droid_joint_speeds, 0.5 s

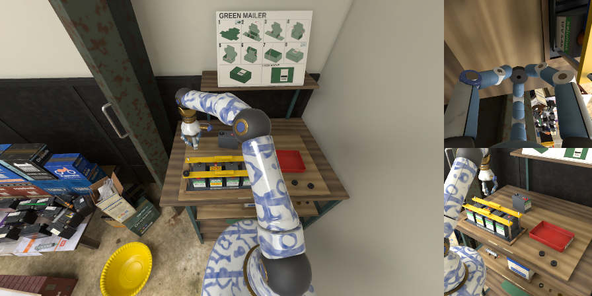R joints -8 50 39 64 -30 75 -94, 574 267 972, -1 0 -100, -73 68 0, 21, tips 0 -18 145, 17 10 146, -15 9 145. Torso joints 526. Base. Camera 19 148 1549, 67 -2 -74, -4 -100 0

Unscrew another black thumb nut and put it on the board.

[-0.21, 0.39, -0.45, -0.51, 0.23, -0.05, 1.55, 0.96, 0.000, 0.000, 0.000, 0.000, 0.000, 0.000, 0.000, 0.000, 0.000, 0.000, 0.000, 0.000, 0.000]
